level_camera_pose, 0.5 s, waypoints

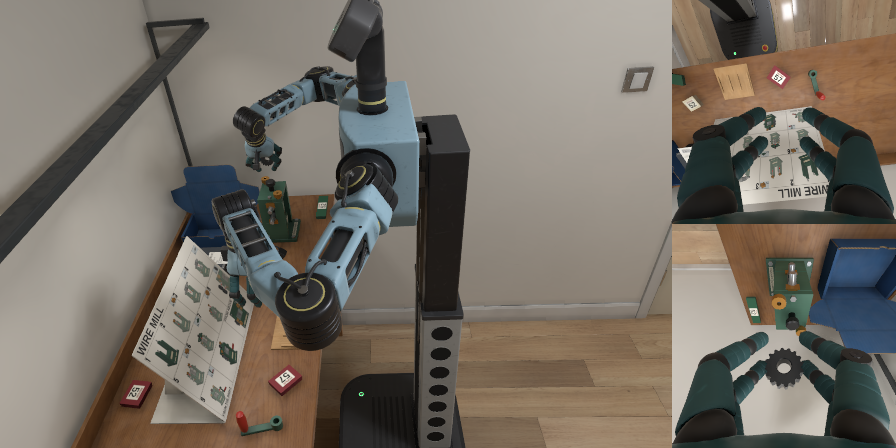R -284 757 1374, 1 87 49, -100 0 3, 31, tips 18 -24 131, 19 24 131, -19 26 131, -19 -26 131. L -245 754 790, 0 100 -1, -19 -1 -98, 37, tips 19 27 131, 19 -26 131, -19 -26 131, -19 26 131. Base. Camera 1897, -5 59 80, 100 8 0
R429689594501587549400500503031t500500500i500500500m500500500r500500500 L439688448500600499481499402037t500500500i500500500m500500500r500500500 B500500500

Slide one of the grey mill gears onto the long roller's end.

R429689592502587550400500503031m500470488r500528489 L438689446500600500481500402037r500499500 B520540497
